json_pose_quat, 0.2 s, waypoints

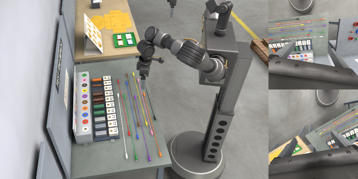R 347 -408 614, 1 0 -100, 0 100 0, 110. L 445 359 568, 1 0 -100, 0 100 0, 110. Base. Camera 303 1421 1494, 14 -72 -68, -98 -17 -2
{"right": {"position": [0.347, -0.408, 0.614], "rotation": [0.004, 0.000, 1.000, 0.000], "gripper": 0.110}, "left": {"position": [0.445, 0.359, 0.568], "rotation": [0.003, -0.001, 1.000, 0.000], "gripper": 0.110}, "base": [0.000, 0.000, 0.000]}

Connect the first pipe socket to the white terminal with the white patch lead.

{"right": {"position": [0.355, -0.409, 0.611], "rotation": [0.000, 0.000, 1.000, 0.000]}, "left": {"position": [0.453, 0.358, 0.565], "rotation": [-0.001, -0.001, 1.000, 0.000]}, "base": [0.042, 0.000, 0.013]}
